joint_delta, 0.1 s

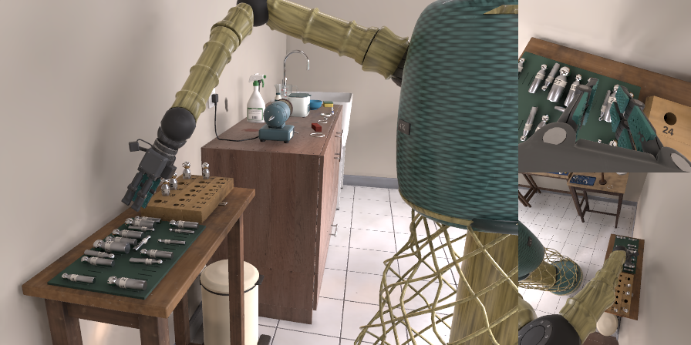R joints 115 27 40 103 66 39 108, 856 -126 97, 52 3 -85, -25 -95 -19, 32. Torso joints 693. Camera 631 941 510, -9 -95 -31, -100 9 0

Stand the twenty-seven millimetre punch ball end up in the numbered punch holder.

R481481524426711480321500
